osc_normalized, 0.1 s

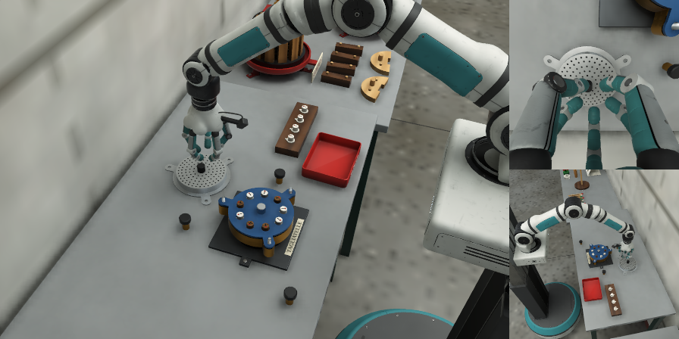R 722 -4 117, 1 0 -100, 77 64 1, 34, tips 0 -25 146, 24 -8 147, 14 20 147, -15 20 147, -24 -8 147. Base. Camera 230 870 1010, 27 -67 -69, -92 -39 2

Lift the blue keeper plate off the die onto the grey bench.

[-0.144, 0.069, 0.019, 0.000, 0.000, 0.000, 0.57, 0.000, 0.000, 0.000, 0.000, 0.000, 0.000, 0.000, 0.000, 0.000, 0.000, 0.000, 0.000, 0.000, 0.000, 0.000, 0.000, 0.000, 0.000]
